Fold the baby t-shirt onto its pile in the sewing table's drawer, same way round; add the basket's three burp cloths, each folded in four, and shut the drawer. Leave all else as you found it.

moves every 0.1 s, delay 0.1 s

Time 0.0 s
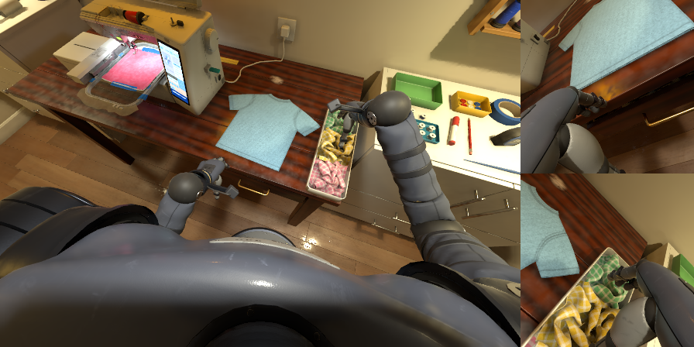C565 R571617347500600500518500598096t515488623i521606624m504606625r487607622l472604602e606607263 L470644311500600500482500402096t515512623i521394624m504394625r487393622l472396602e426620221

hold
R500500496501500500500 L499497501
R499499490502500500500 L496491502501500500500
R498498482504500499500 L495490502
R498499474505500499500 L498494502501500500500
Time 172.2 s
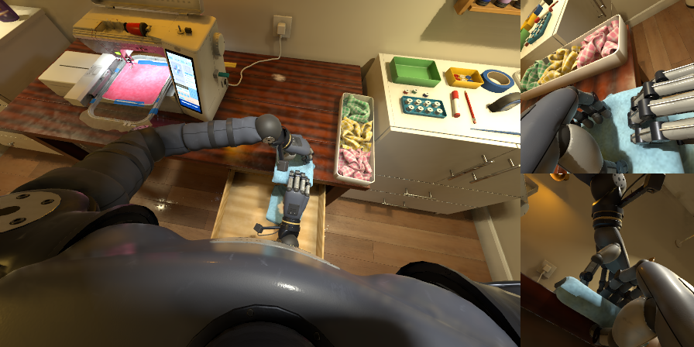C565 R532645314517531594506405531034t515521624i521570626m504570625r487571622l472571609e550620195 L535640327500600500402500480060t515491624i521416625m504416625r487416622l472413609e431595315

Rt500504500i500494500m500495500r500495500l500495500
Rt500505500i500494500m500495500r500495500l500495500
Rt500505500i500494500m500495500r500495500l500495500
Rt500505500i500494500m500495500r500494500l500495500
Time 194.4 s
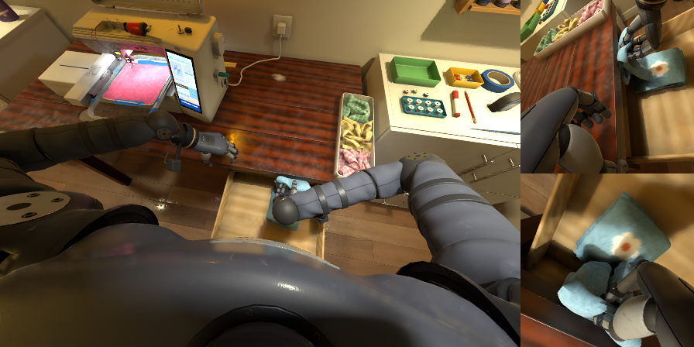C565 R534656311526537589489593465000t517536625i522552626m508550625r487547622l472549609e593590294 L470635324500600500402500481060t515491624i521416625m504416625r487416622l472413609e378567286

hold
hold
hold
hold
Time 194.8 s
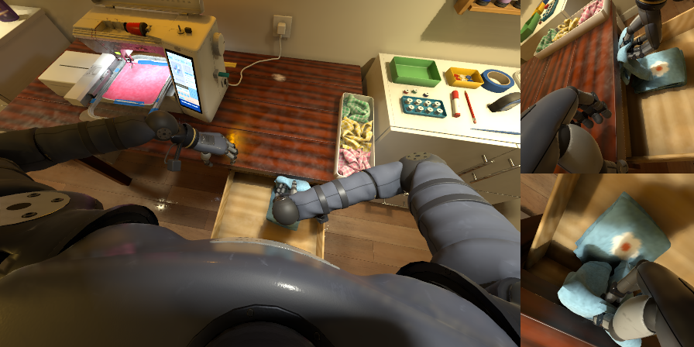C565 R534656311526536589489593465000t517536625i522552626m508550625r487547622l472549609e593589294 L470635324500600500402500481060t515491624i521416625m504416625r487416622l472413609e378567286

hold
hold
hold
hold
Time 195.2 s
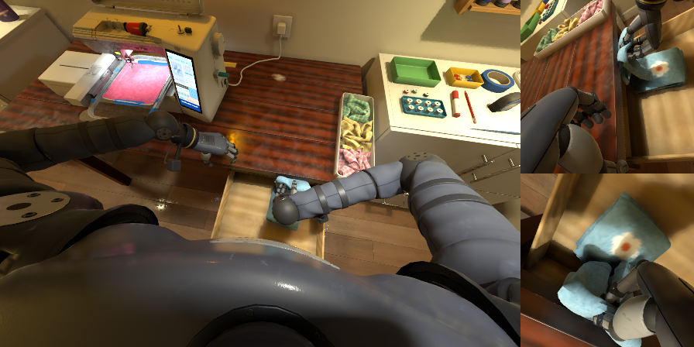C565 R534656311526536589489593465000t517536625i522552626m508550625r487547622l472549609e593589294 L470635324500600500402500481060t515491624i521416625m504416625r487416622l472413609e378567286

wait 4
R500499500 L500501497500501500500
R500498500 L500502493500502500500
R500496500 L501503488500502500500
R500496499 L501504485500503500500
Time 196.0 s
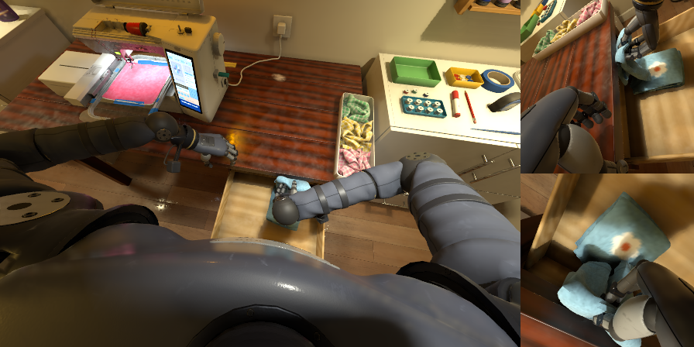C565 R534656311526537589489593465000t517536625i522552626m508550625r487547622l472549609e593589294 L470635323500600500402500482060t515491624i521416625m504416625r487416622l472413609e378567285

R500495499 L501506481500504500500
R500494499 L501507478500505500500
R500493499 L501507477500505500500
R500494499 L501506478500505500500
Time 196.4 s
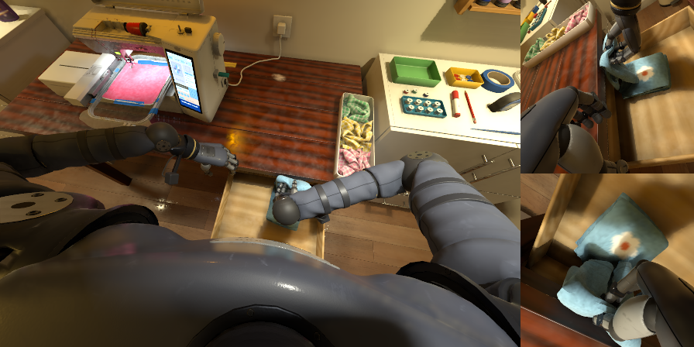C565 R534654311526537589489593465000t517536625i522552626m508550625r487547622l472549609e593589294 L470638315500600500401500488060t515491624i521416625m504416625r487416622l472413609e377567283

R500495499 L502506480499504500500
R500496499 L502505484500503500500
R500497499 L501503488500502500500
R500497500 L500502491500502500500
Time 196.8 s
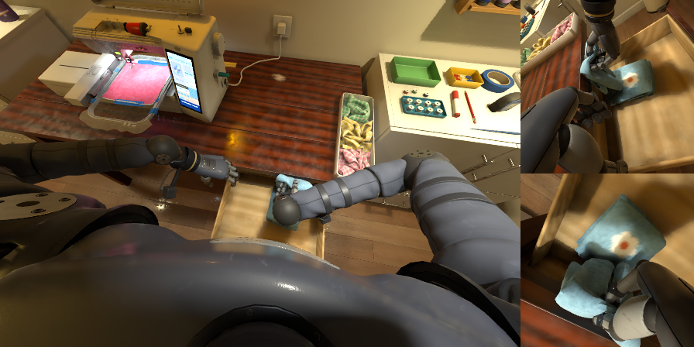C565 R534652310526537589489593465000t517536625i522552626m508550625r487547622l472549609e593588294 L471640306500600500400500494060t515491624i521416625m504416625r487416622l472413609e376567282

hold
L500501499
hold
hold
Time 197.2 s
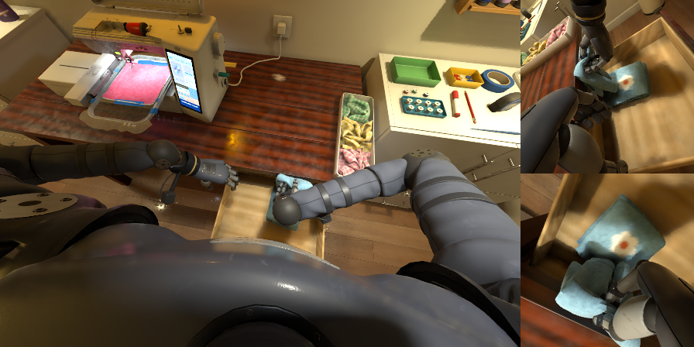C565 R534651310526537589489593465000t517536625i522552626m508550625r487547622l472549609e593588295 L471641304500600500400500496060t515491624i521416625m504416625r487416622l472413609e376567281

Li500499500
Lt513494501i500491500m500497501r500499500
Lt540473496i501476496m500486501r500490500l499497499
Lt553450480i503459486m500461497r498473498l496489496
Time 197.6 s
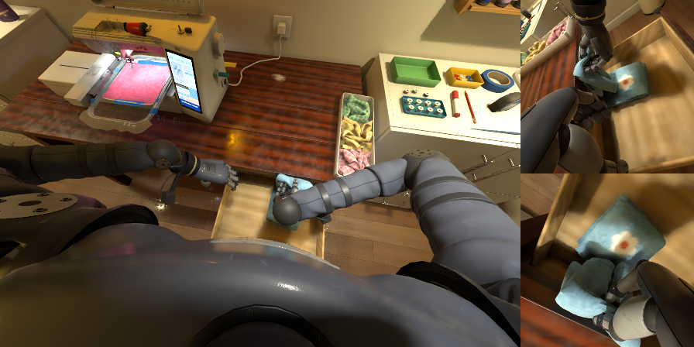C565 R534651310527536589489593465000t517536625i522552626m508550625r487547622l472549609e593588295 L471641304500600500400500496060t518490625i521414625m504415625r487415622l472413609e376567281

Lt539433462i504457478m500444483r496456487l492479490
Lt501430454i504467478m500455481r496455479l491473483
Lt487453467i502484486r497470481l492477482
Lt484478485i501493493m500490491r499487489
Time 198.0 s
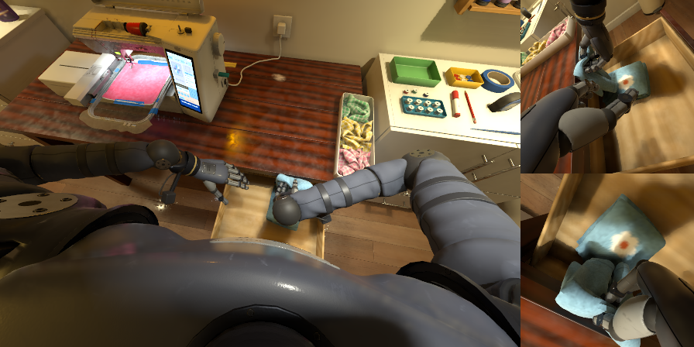C565 R534651310527536589489593465000t517536625i522552626m508550625r487547622l472549609e593588295 L471641304500600500400500496043t573419589i525364605m504359613r484370610l465392599e376567281

Lt491494497i501497497m500493493r499495494l498494494
Ll499497497
L501502499
L502506497500500499500i500499498l500499498
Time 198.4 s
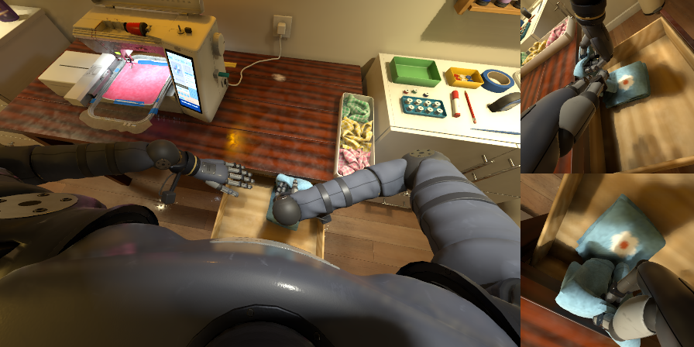C565 R534651310526537589489593465000t517536625i522552626m508550625r487547622l472549609e593588295 L471641304500600500400500496030t557397574i527356597m504347603r482356598l460377586e376567281

L504510495500500498500l500499498
L506514494500499498500
L508519492500499497500i500499498l500499498
L509522490500499496500
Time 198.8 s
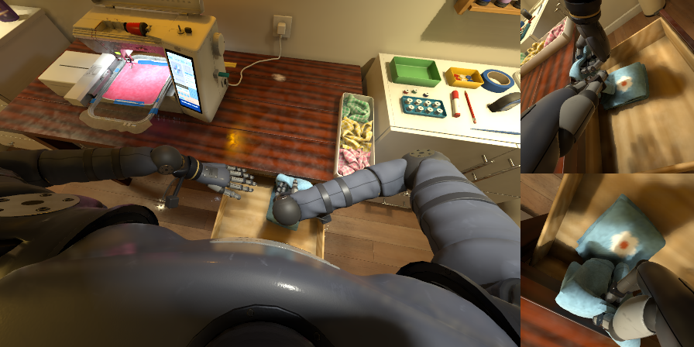C565 R534651310526537589489593465000t517536625i522552626m508550625r487547622l472549609e593588295 L473645302503600500400503495029t556396574i527358599m504347602r482355597l460378587e377570281

L511524489500499495500
L513524489501499495500
L514523490501499495500l499498498
L515522490500499495500
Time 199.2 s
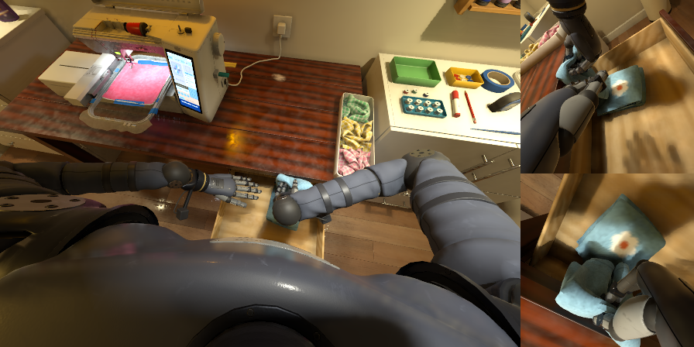C565 R534651310526537589489593465000t517536625i522552626m508550625r487547622l472549609e593588295 L478656298509600501401509494028t556396574i526359600m504347602r482355597l461379588e379578280

L516522490500498495500l500498497
L517522490501498496500l500498497
L517521491501499496500l500500499
L519520492500499496500
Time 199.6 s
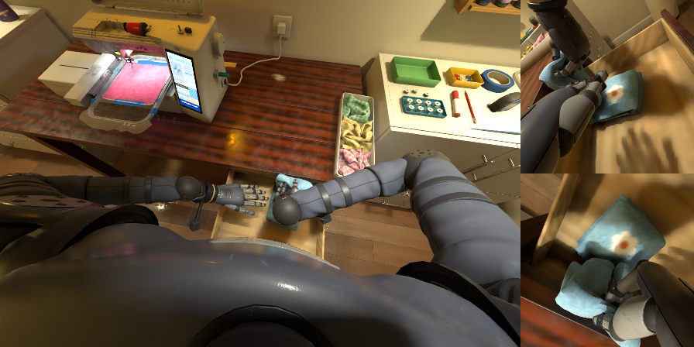C565 R534651310526537589489593465000t517536625i522552626m508550625r487547622l472549609e593588295 L486666293516599501402516491028t556396574i526359600m504347602r482355597l460377585e384588278

L521519492l500501501
L522518493
L522517493
L523515493
